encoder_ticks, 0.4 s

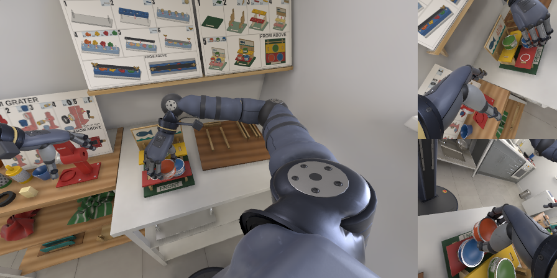R joints 66 56 -68 104 110 -77 -63, 445 -186 130, 0 -1 -100, -27 96 0, 58, tips 15 10 124, 21 83 125, 4 84 125, -13 77 122, -28 79 109. L joints 80 23 -68 78 88 -70 -18, 608 17 213, 0 0 -100, -37 93 0, 96, tips 15 12 123, 21 -106 124, 4 -106 125, -13 -107 122, -28 -104 102. Torso joints 736. Base. Head -45 44. Camera 108 -58 592, 51 -51 -70, -71 -71 0
2802,2684,1272,3235,3301,1171,1336,58,15,10,124,21,83,125,4,84,125,-13,77,122,-28,79,109,2958,2313,1277,2931,3045,1249,1845,96,15,12,123,21,-106,124,4,-106,125,-13,-107,122,-28,-104,102,736,0,0,2048,1535,2549

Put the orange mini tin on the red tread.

2798,2586,1249,3119,3258,1209,1336,44,15,19,124,21,78,125,4,79,125,-13,76,122,-28,79,109,2958,2314,1277,2934,3045,1249,1847,96,15,12,123,21,-106,124,4,-106,125,-13,-107,122,-28,-104,102,736,0,0,2048,1535,2549
